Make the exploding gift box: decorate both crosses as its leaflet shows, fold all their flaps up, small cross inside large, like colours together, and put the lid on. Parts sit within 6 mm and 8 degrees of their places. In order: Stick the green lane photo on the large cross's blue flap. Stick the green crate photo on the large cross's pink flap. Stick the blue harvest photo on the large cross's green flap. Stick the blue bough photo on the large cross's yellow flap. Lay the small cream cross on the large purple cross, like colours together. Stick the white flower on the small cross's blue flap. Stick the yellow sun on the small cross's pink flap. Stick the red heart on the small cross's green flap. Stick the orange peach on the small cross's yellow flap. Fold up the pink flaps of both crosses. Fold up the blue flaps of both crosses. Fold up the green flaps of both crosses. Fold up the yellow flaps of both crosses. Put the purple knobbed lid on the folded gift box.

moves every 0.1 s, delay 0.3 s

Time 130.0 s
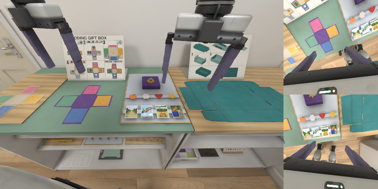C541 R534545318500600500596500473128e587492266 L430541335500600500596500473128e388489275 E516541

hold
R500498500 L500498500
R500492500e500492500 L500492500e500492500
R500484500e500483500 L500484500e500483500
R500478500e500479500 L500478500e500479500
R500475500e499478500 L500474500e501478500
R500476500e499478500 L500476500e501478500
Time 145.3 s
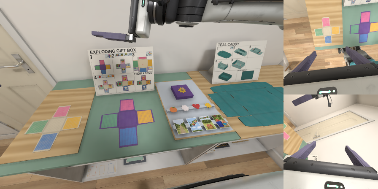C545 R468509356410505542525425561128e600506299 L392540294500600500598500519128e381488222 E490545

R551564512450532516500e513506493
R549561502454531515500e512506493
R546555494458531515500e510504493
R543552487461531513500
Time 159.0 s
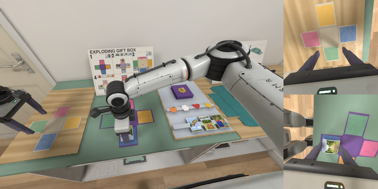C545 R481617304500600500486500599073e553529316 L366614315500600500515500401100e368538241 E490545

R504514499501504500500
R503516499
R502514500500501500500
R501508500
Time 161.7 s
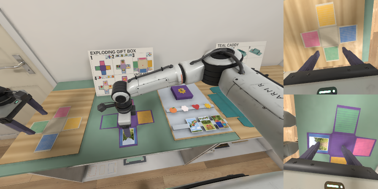C545 R481625317499600503490497599094e553534316 L366615315500600500515500401100e368539241 E490545

R510474500
R521470500
R538480501
R552492502499500499500e550490495
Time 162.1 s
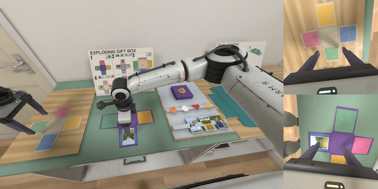C545 R483618317499600504490496599094e556530316 L366615315500600500515500401100e368539241 E490545

R561498502e557492490
R563498501499499499500e559496485
R564498501e559499479
R564498501e558500473
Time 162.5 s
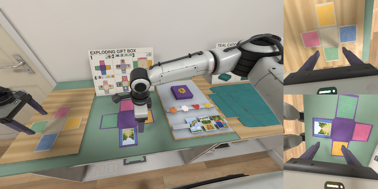C545 R504612318499600504490496599094e577525314 L366615315500600500515500401100e368539241 E490545

R564498501499499499500e557502467
R565498502e554504461
R565499502499500499500e550506456
R564500501498500499500e542508455
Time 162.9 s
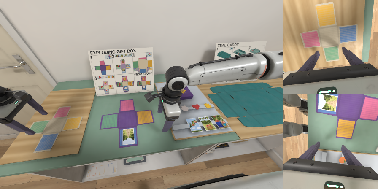C545 R533611318499600503488497599094e605526302 L366616315500600500515500401100e368539241 E490545

R564502501e537510453
R564504502499499499500
R561506502
R556506502
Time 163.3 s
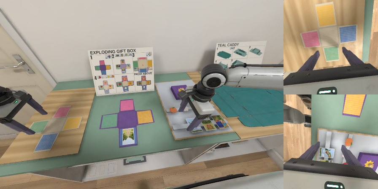C545 R561611319499600501488498599094e625529281 L366615315500600500515500401100e368539241 E490545

R542505501
R527503500
R513501501
hold
